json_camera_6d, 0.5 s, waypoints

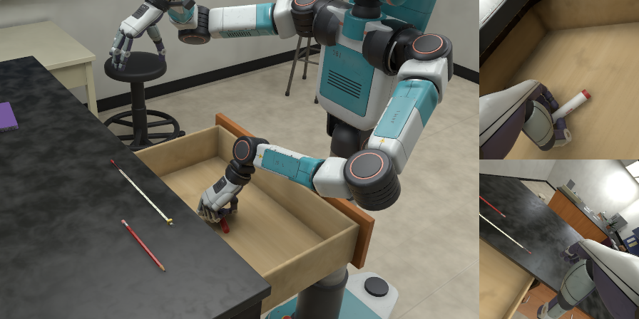R -241 -239 1250, -4 83 55, -80 30 -52, 93, tips 15 -10 122, 21 103 119, 4 105 123, -13 105 119, -28 101 98. L -51 153 1339, 12 80 59, 95 -26 16, 7, tips 17 -30 104, 18 -66 105, 6 -36 87, -9 -32 78, -18 -32 70. Camera 1810, 4 -83 -55
{"right": {"position": [-0.241, -0.239, 1.250], "rotation": [0.603, 0.460, -0.652, -0.796, 0.304, -0.523], "gripper": 0.093, "thumb": [0.015, -0.010, 0.122], "index": [0.021, 0.103, 0.119], "middle": [0.004, 0.105, 0.123], "ring": [-0.013, 0.105, 0.119], "little": [-0.028, 0.101, 0.098]}, "left": {"position": [-0.051, 0.153, 1.339], "rotation": [-0.279, -0.540, 0.794, 0.953, -0.260, 0.158], "gripper": 0.007, "thumb": [0.017, -0.030, 0.104], "index": [0.018, -0.066, 0.105], "middle": [0.006, -0.036, 0.087], "ring": [-0.009, -0.032, 0.078], "little": [-0.018, -0.032, 0.070]}}

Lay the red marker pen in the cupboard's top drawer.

{"right": {"position": [-0.241, -0.239, 1.250], "rotation": [0.603, 0.460, -0.652, -0.796, 0.303, -0.523], "gripper": 0.093, "thumb": [0.015, -0.010, 0.122], "index": [0.021, 0.103, 0.119], "middle": [0.004, 0.105, 0.123], "ring": [-0.013, 0.105, 0.119], "little": [-0.028, 0.101, 0.098]}, "left": {"position": [-0.050, 0.155, 1.340], "rotation": [-0.280, -0.539, 0.794, 0.952, -0.264, 0.156], "gripper": 0.000, "thumb": [0.017, -0.034, 0.104], "index": [0.018, -0.058, 0.104], "middle": [0.006, -0.036, 0.087], "ring": [-0.009, -0.031, 0.077], "little": [-0.018, -0.033, 0.070]}}
